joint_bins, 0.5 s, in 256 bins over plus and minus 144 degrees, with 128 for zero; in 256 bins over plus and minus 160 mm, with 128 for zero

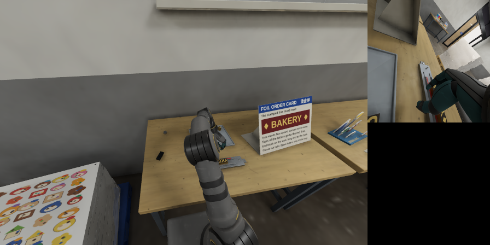R joints -24 40 -43 85 -5 85 121, 446 -135 67, -1 1 -100, -73 -68 0, 19, tips 13 17 104, 13 62 105, 6 36 62. Torso joints 462. Base. Camera 24 144 626, 76 -14 -63, -18 -98 0

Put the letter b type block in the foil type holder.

126 123 132 133 118 109 108 61 128 128 128 128 128 128 128 128 128 128 128 128 128
